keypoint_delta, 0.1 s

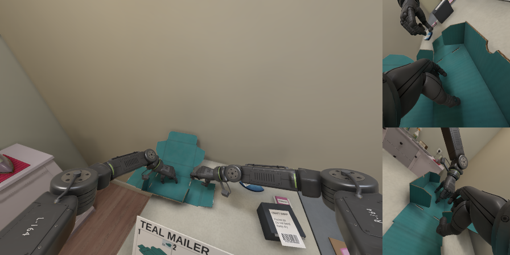R 32 570 374, -34 93 13, -87 -36 33, 22, tips 13 17 89, 13 66 92, 5 37 63, -8 34 56, -18 33 50. L -116 635 416, 1 100 0, -100 1 2, 41, tips 15 -2 105, 12 -75 106, 5 -37 62, -8 -33 55, -18 -33 50. Base. Camera 1450, 0 55 83, 100 0 0

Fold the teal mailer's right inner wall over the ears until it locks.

R538501489510503497501502500t500496502i500500500m500500500r500500500l500500500 L502510499488499500500502499t499502500i501494499m500500500r500500500l500500499 B500500500
